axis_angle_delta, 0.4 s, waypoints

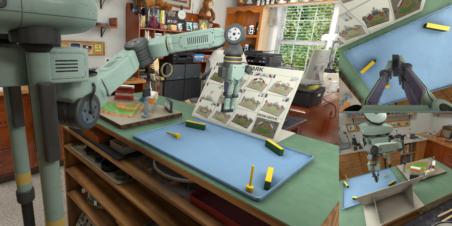R 719 -194 137, 1 -1 -100, -38 -93 0, 11. Base. Camera -66 -699 349, 67 69 -27, 73 -68 5

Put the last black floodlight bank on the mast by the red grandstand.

position: -1.8 16.2 0.9; rotation: 0.44 0.90 -0.03 0.7; gripper: 0.7
